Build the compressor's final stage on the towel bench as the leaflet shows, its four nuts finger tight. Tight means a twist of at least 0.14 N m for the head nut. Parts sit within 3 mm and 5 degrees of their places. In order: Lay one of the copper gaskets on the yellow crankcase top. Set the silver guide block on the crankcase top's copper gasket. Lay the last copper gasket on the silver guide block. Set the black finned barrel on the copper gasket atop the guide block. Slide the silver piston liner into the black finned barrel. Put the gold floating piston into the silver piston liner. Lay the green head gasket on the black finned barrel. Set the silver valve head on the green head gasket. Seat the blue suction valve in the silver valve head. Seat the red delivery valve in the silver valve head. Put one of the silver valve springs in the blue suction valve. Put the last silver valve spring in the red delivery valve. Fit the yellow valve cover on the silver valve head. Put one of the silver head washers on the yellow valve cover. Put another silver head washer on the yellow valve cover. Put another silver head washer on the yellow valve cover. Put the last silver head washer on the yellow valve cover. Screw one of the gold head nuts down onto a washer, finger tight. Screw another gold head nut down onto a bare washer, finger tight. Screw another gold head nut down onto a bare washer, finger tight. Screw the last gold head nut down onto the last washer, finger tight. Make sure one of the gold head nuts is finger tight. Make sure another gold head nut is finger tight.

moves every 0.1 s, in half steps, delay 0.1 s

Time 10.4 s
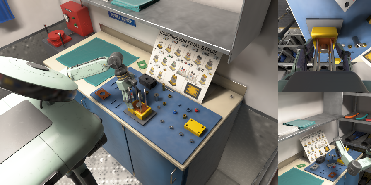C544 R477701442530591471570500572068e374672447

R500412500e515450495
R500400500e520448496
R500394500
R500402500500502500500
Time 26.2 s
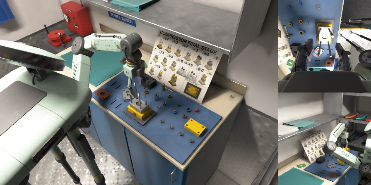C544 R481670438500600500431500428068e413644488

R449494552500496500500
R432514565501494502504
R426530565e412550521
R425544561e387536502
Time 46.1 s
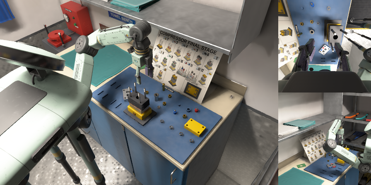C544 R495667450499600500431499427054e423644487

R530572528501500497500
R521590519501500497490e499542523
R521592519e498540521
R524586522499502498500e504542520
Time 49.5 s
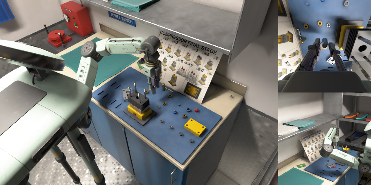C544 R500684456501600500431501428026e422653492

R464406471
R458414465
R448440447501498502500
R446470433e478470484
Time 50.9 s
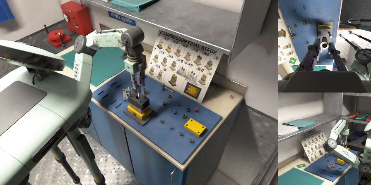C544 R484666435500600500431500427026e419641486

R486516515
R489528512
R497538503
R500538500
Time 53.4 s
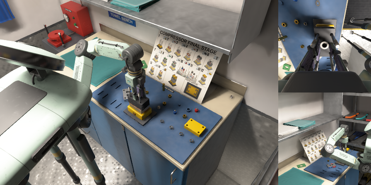C544 R482686438500600500431500427033e416652492

hold
hold
R500472500
R500442500
R500426500e502464480
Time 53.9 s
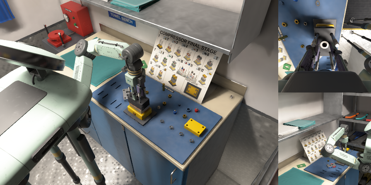C544 R482682438500600500431500427034e416650491

R503422501e504462478
R509436510e509474482
R520456523e513486490
R537482543e518500498
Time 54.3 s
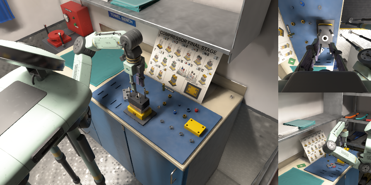C544 R483667439500600500431500427034e418644487

R553500561500500500503e523512505
R553528563500500500503e520524511
R542552554502500499503
R532574542502500499495
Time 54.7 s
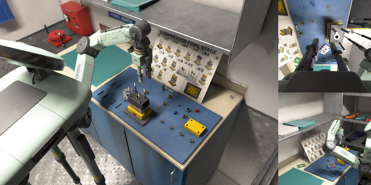C544 R494670451499600500431499427037e422648490

R525588534501500497493
R525594532e497548524
R528586535e500542519
R537568545500500500500e510538513
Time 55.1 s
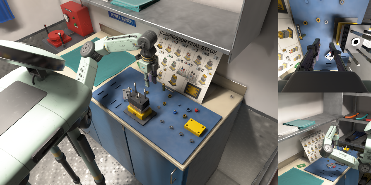C544 R500688459500600500431500427030e423659495

R550552558e521528506
R558528564
R558510566
R549508556501502497503
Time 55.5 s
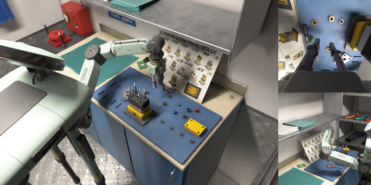C544 R511698472499600500431499428030e429664495

R535512539
R521508521
R506502506502500499496
hold
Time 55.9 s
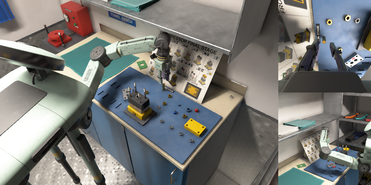C544 R517700480500600500430499428033e433666495

hold
hold
hold
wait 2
R502514499e496500501
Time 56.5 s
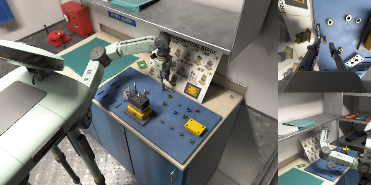C544 R517700480500600500430500428029e433666495

R503528497
R501530497
R500524500
R500514500
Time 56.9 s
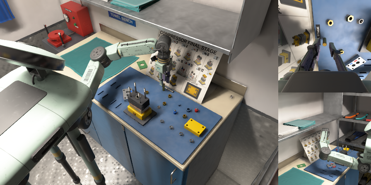C544 R518705479500600500430500428029e432668496

hold
R500500500
R500500500500500500478
hold
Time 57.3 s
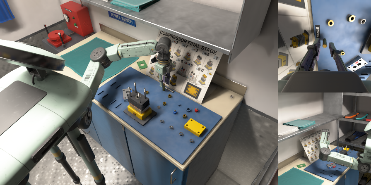C544 R518706479500600500430500428028e432668496

hold
hold
hold
hold
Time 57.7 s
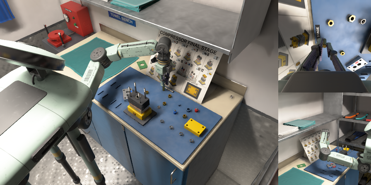C544 R518706479500600500430500428013e432668496

hold
hold
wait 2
R495482497
R488466489
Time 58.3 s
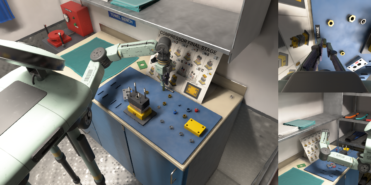C544 R517705479500600500430500428012e432668495

R473466468e485482498
R455474449e469480501
R442474434e461478502
R438466429e466478500
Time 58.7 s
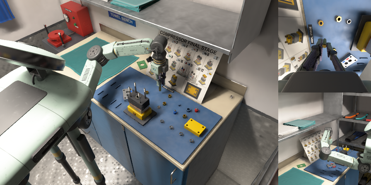C544 R508698469501600501431501428012e426663495

R444448436e477468493
R456430445
R465418454498498501500
R469410461498498501500
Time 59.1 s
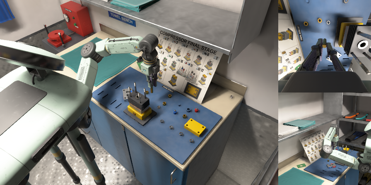C544 R498684456501600501431501428012e422656493

R469410461e497450476
R465422456e492450475
R454442445e485460479
R448470441e481476487
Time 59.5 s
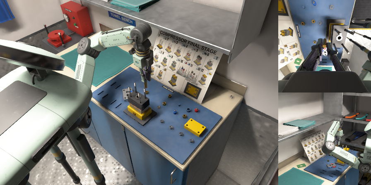C544 R490667447501600500431501427012e420646488

R452490446e481486493
R464502459e487492498
R481504479
R494502494
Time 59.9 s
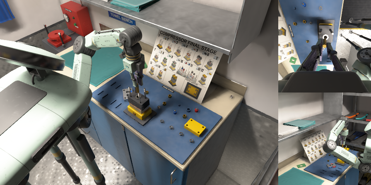C544 R482666438501600501431501428012e417643487

hold
hold
hold
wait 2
R502514499
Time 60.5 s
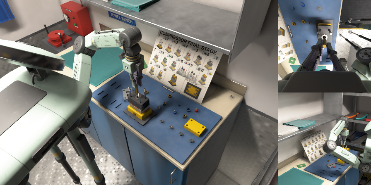C544 R482667438500600500431500428012e417643487

R504528499
R503530501
R502520499
R500514500
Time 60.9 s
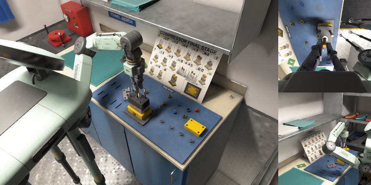C544 R482672437500600500431500428012e417646489

R500510500
R500510500
R500510500
hold
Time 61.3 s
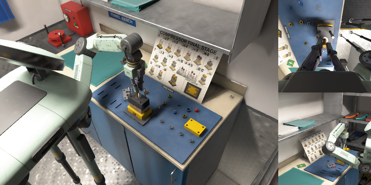C544 R482675437500600500431500428012e417647490

hold
hold
R500518500
R500536500e492514509
R500540500e490516509
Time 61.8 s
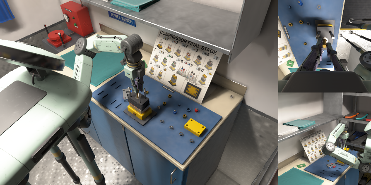C544 R482678437500600500431500428012e416649491

R500536500e494514508
R500528500
R500518500
R500508500
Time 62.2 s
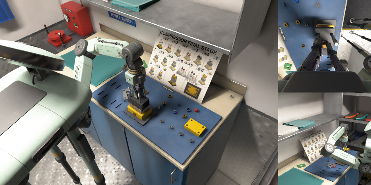C544 R482685437500600500431500428012e416651492

R500502500500500500514
R500500500500500500508
hold
hold
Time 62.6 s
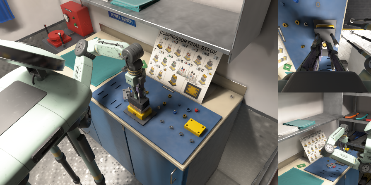C544 R482685437500600500431500428020e416652492

hold
hold
R500470500
R500440500
R499424498
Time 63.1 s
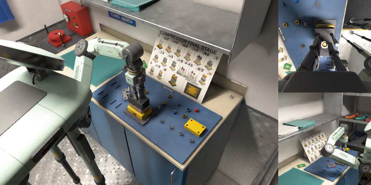C544 R483681438500600500431500428020e416649491

R499428503e500468481
R493444519500502500500e491482490
R485468540500506500500e481506506
R477490566500510500500e468528518
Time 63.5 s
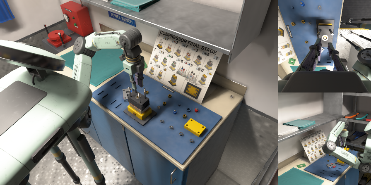C544 R481667440501600500430500429020e415646489

R472510584500512500505e448534521
R474528590500512500500e436534518
R476544591501512502512e435534514
R483554585501512502500e432522504
